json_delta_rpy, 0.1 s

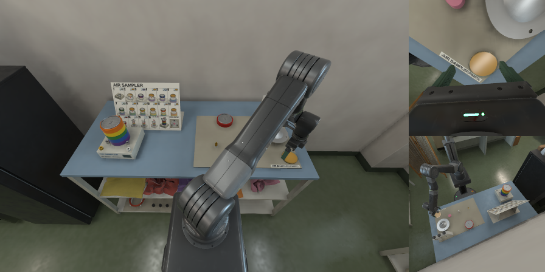R 443 -453 832, 0 0 -100, 71 -70 0, 105. Base. Head 1 49. Camera -91 -1 1571, 65 1 -76, 2 -100 0

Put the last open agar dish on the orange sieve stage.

{"arm": {"position": {"x": -0.9, "y": -6.4, "z": -5.8}}}
